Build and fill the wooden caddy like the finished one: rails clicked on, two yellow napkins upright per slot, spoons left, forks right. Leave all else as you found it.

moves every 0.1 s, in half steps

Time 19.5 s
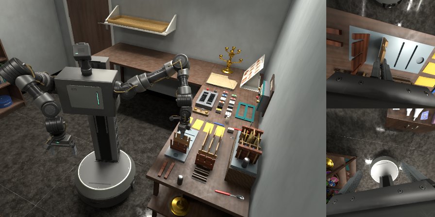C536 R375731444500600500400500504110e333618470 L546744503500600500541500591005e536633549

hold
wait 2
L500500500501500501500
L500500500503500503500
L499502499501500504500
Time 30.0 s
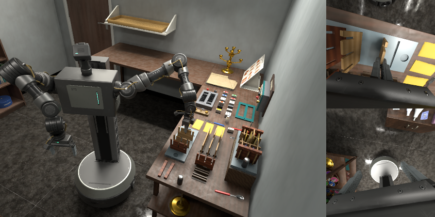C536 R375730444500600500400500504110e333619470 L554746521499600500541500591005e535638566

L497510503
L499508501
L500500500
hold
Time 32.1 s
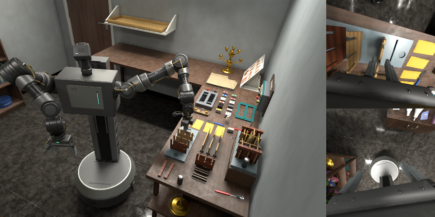C536 R376730444500600500400500504110e333619470 L554741518506599511541488591030e536636558

L528460434497500503500
L542478405496500504500
L549492389494500503500
L552496381494500503500
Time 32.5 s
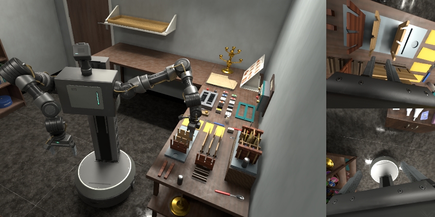C536 R376731444500600500400500504110e333619470 L562737498503600507541492591030e539639548

L552496384493500501500
L545496394493500501500
L543496403
L539496413496498501500
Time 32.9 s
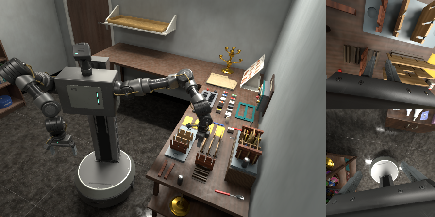C536 R375730444500600500400500504110e333618470 L572736478502600504541496591030e543648529

L537496417494498503500
L534496423
L527496436494502500500e476490420
L521496450
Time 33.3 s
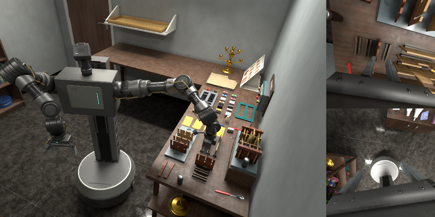C536 R376731444500600500400500504110e333619470 L578736463500600501540499592030e540649511

L512498472
hold
hold
L499498501
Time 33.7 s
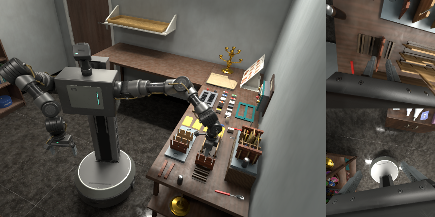C536 R376730444500600500400500504110e333619470 L579736461500600500540500591030e538648507

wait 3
L500500500
hold
L500510500
L499532499
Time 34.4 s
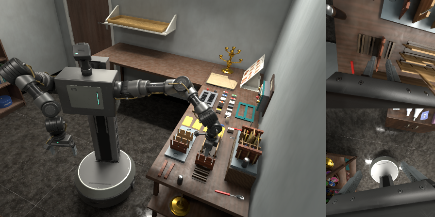C536 R375730444500600500400500504110e333619470 L579736461500600500540500591030e538649507

L499552501
L500556500
L500544500
hold
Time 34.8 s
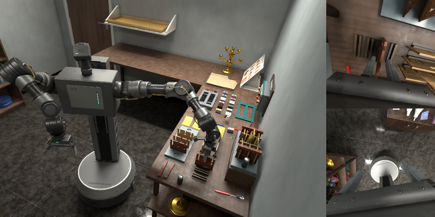C536 R376731444500600500400500504110e333619470 L579747461500600500540500591030e539654506

hold
L500498500499500501500
L500500500501500501470
hold
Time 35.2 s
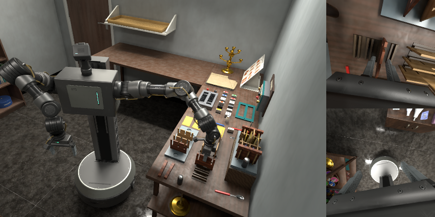C536 R375730444500600500400500504110e333619470 L579747461500600500540500592026e540655506

L499498499500500500500
L499498501
hold
hold
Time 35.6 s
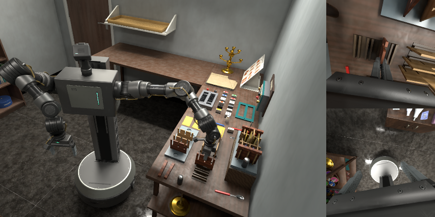C536 R375731444500600500400500504110e333619470 L579747461500600500540500591005e540655506

hold
hold
L499476501
L498450504
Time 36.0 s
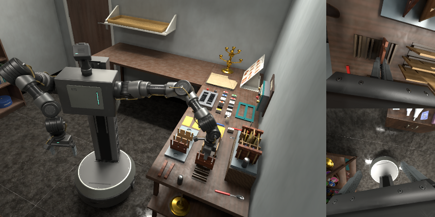C536 R376731444500600500400500504110e333619470 L579745461500600500540500591005e539654506

L495420515
L491404531
L486394549
L481400567e490430573
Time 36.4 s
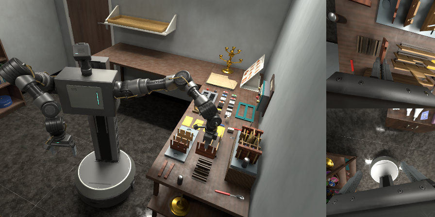C536 R375731444500600500400500504110e333619470 L577725468500600500540500592005e538644514

L477428589e488428592
L472456607e483434607
L467482622e487456620
L466494629
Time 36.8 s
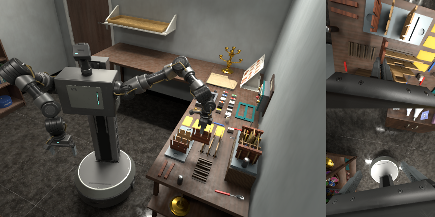C536 R375731444500600500400500504110e333619470 L572717486500600500540500592005e536631536

L466498629
L466500629
L464508628e469494618
L466520624e469504610
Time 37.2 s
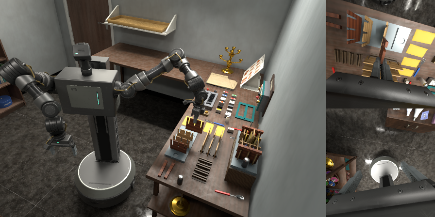C536 R375731444500600500400500504110e333619470 L564719516500600500540500592005e531628561

L471548608
L478578587
L484588559
L491578537
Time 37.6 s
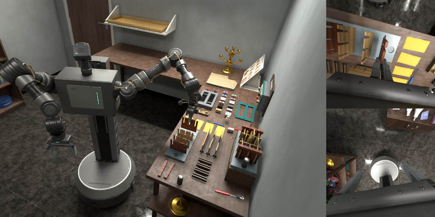C536 R376730444500600500400500504110e333619469 L560733532499600500540500591005e528634576

L494558520
L496542510
L498522504
L500508500
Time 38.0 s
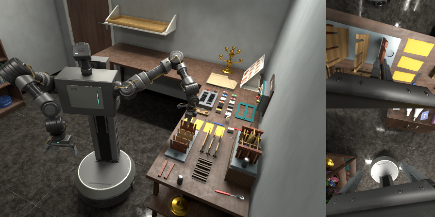C536 R375730444500600500400500504110e333619470 L560741534500600500540500591005e530639577

hold
hold
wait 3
L500500500
L500502497503500506500
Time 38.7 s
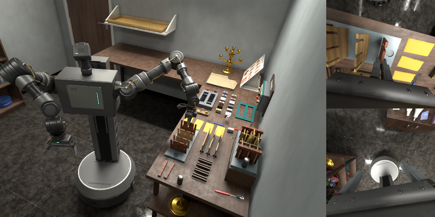C536 R375730444500600500400500504110e333618470 L560741534499600500540500591005e530639577

L502504496503500509500
L502508496503500506500
L501512499
L503508500
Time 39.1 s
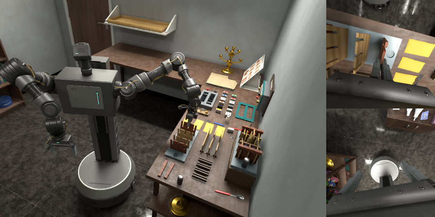C536 R376731444500600500400500504110e333618470 L560743533496600502540500592005e532640575

L506504497
L504502499499500499500
L500504500499500496500
L496506501496500493500
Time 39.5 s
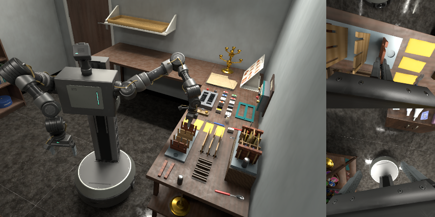C536 R375731444500600500400500504110e333618470 L560744533497600501540500591005e532641575

L496506501497500491500
L496508501497500494500
L499510501
L499508501
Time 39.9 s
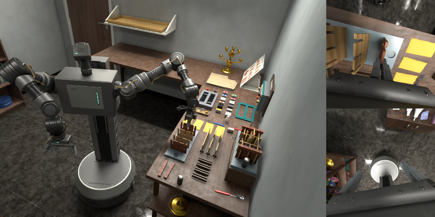C536 R375730444500600500400500504110e333618470 L560745533500600500541500591005e532641577

L500500500
hold
hold
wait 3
L499500496507500496500
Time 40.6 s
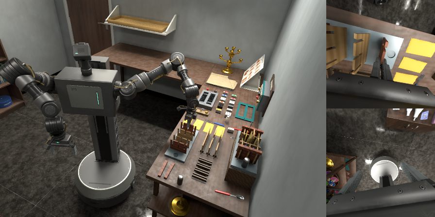C536 R375731444500600500400500504110e333619470 L560745533500600500541500591005e532641577

L495500491513500493500
L495500489517500492500
L496502490514500495517
L497502494507500496500
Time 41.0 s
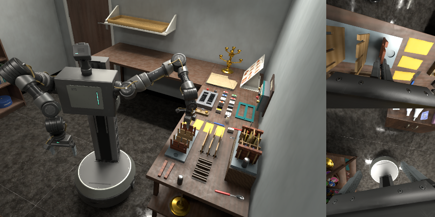C536 R375731444500600500400500504110e333618470 L559745531505599510540489591005e534640570

hold
hold
L500494500500500500500
L500472500
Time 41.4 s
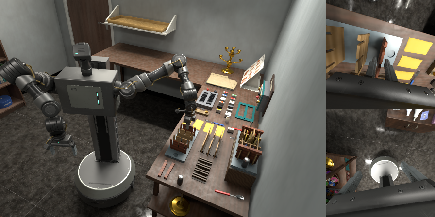C536 R376730444500600500400500504110e333618470 L559745531506599511540488591022e535640569

L504446496500504500508
L526432486499522501500
L550430474497542503500
L570440463497560503500
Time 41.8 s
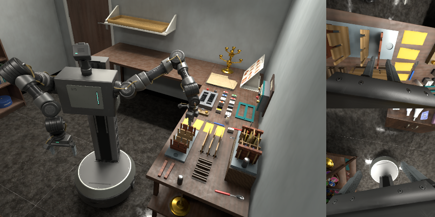C536 R375730444500600500400500504110e333618470 L564733529506599509553489584030e532634568

L580452457497568503500
L583468457498572504500
L583480457497574506500
L583492457497574506500
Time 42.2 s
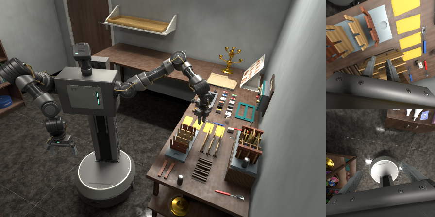C536 R375731444500600500400500504110e333618470 L580725520506600504587493549030e534632557

L583498457497572503500
L582502458498572504500
L580500459498572504500
L577500459501570504500
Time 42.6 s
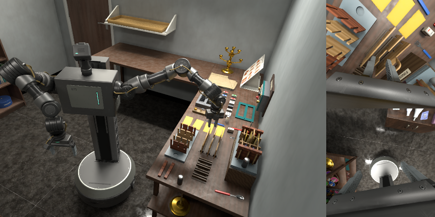C536 R375730444500600500400500504110e333618470 L597725511503600500600497501030e538636539

L573500461500566503500
L559502469500552503500
L546500478500540503500
L526498489500524500500
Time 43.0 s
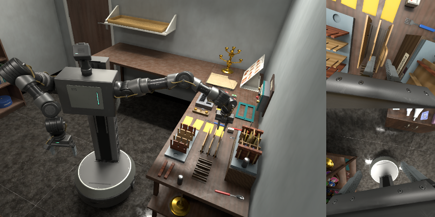C536 R376731444500600500400500504110e333618470 L609725505500600500594500466030e541646521

hold
hold
hold
hold
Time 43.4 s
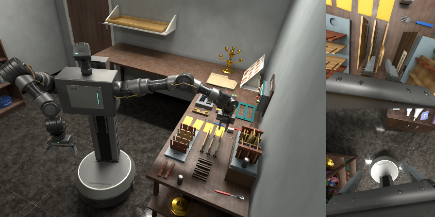C536 R375730444500600500400500504110e333618470 L611725504500600500591500459030e541647520

hold
L501520499
L500542497
L500560497
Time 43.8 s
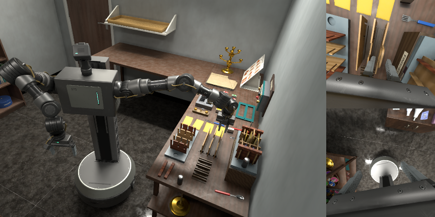C536 R375731444500600500400500504110e333619470 L611729504500600500591500459030e542649520

L502562496
L502556496
L500546497
L499524499
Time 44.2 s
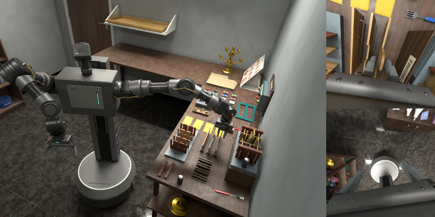C536 R376731444500600500400500504110e333618470 L611741503500600500591500459030e544656520

hold
hold
L500498500500498500470
hold
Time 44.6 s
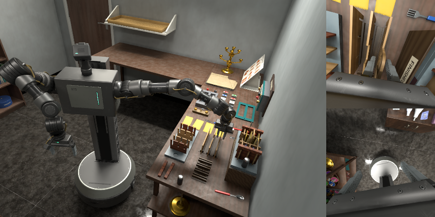C536 R375730444500600500400500504110e333618470 L611742503500600500592500460025e544656520

L500500500500500500500
hold
hold
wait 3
L499476501
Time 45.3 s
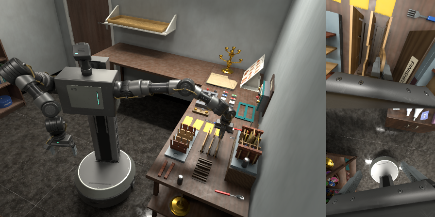C536 R375731444500600500400500504110e333619470 L611742503500600500592500460005e544656520

L496448501499500499500
L484414501
L473394504
L456380506e466404522
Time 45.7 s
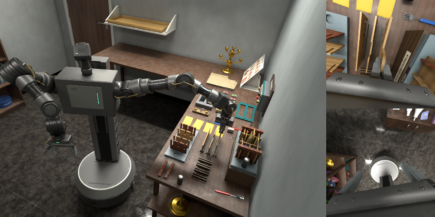C536 R376731444500600500400500504110e333619470 L609727503501600499591499460005e541645522

L439384508e458398532
L409414512e452396560
L382446516e450404587
L365478518501500501500
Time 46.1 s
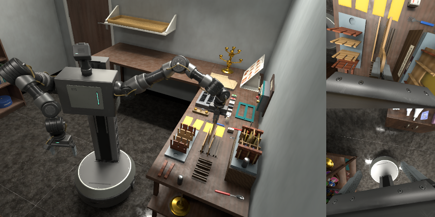C536 R376731444500600500400500504110e333619469 L592710505501600499592499460005e531624534

L362492518
L361500517
L364500514
L378502511e481500579
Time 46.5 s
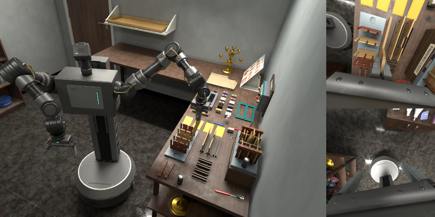C536 R376731444500600500400500504110e333619469 L565709509501600500592499460005e522615553

L398504512e502528575
L435516507e514536550
L467524503
L489520497
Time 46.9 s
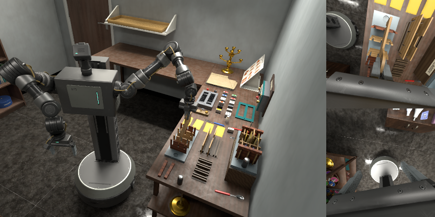C536 R375730445500600500400500504110e333619470 L550711511501600500592499460005e523620564

L496508496
hold
hold
hold
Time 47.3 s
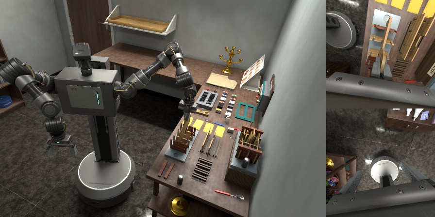C536 R375730444500600500400500504110e333619470 L549712510501600500592499460005e524620564

hold
hold
L500502500
L499506501499502501500
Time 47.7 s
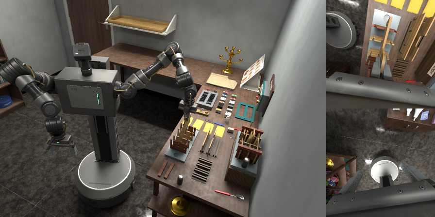C536 R375731444500600500400500504110e333619470 L550712510501600500592499460005e524620564

L499510501
L500512500
L500512500
L500510500
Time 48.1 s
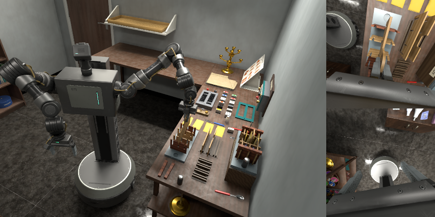C536 R376730444500600500400500504110e333619470 L550715511500600499591500459005e525622564

L500510500
L499510499
L497512500
L499512501
